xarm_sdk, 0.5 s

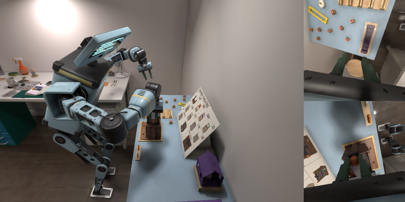R 491 -184 166, 0 0 -100, -100 9 0, 22. L 446 319 219, 31 0 -95, -95 5 -31, 38. Base. Camera 499 -947 778, -2 85 -53, 100 2 0
right.set_servo_cartesian([490.9, -184.5, 166.2, -179.8, 0.0, -95.1])
right.set_gripper_position(174)
left.set_servo_cartesian([445.7, 319.2, 219.3, -162.1, 0.8, -92.5])
left.set_gripper_position(296)
base.move(0.0, 0.0, 0.0)

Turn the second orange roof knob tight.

right.set_servo_cartesian([490.2, -183.2, 166.1, -179.8, 0.0, -100.4])
right.set_gripper_position(251)
left.set_servo_cartesian([445.5, 319.3, 219.4, -162.1, 0.8, -92.5])
base.move(0.1, 0.0, 0.0)
